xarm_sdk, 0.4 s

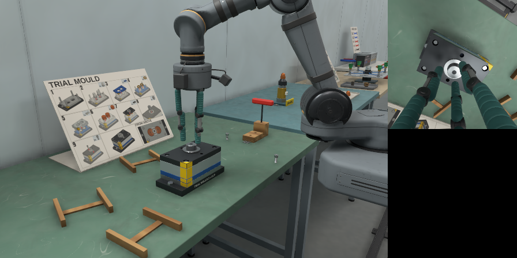R 467 278 131, 1 -1 -100, -94 33 -1, 38. Base. Camera -65 922 411, 60 -74 -30, -77 -63 -1
arm.set_servo_cartesian([467.1, 278.3, 130.5, -179.3, -0.3, -109.4])
arm.set_gripper_position(251)
base.move(0.0, 0.0, 0.0)

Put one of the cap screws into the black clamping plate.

arm.set_servo_cartesian([429.7, 204.6, 138.2, -168.3, 5.9, -108.9])
arm.set_gripper_position(225)
base.move(0.1, 0.0, 0.0)
